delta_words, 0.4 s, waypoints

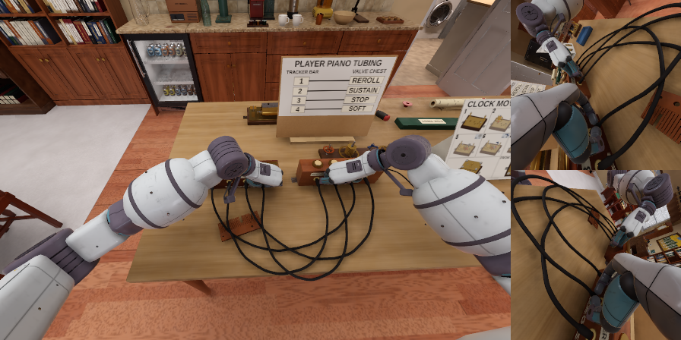R 283 557 416, 4 91 41, -100 6 -2, 0, tips 28 43 135, 27 69 135, 9 55 78. L 30 557 404, -8 91 40, -100 -6 -7, 0, tips 26 -42 135, 28 -68 136, 9 -55 78. Base. Head -8 50. Camera 1402, 0 76 64, 100 0 0

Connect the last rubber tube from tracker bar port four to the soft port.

R down 1 away 5 tipleft 2t500522487i504481488m500500501 L left 2 down 1 away 6 tipaway 0t502478487i503519487m500500500 B500500500
